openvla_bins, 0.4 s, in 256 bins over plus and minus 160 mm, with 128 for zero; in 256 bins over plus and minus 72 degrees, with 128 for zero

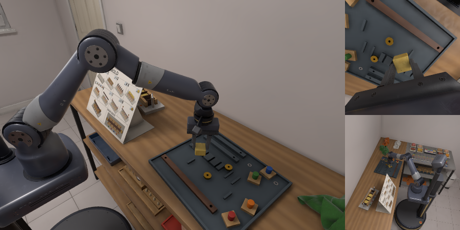R 109 118 765, 1 82 57, -100 -5 8, 41. Base. Camera 649, 0 -82 -57

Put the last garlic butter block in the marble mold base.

86 65 179 128 117 120 89 128 128 128
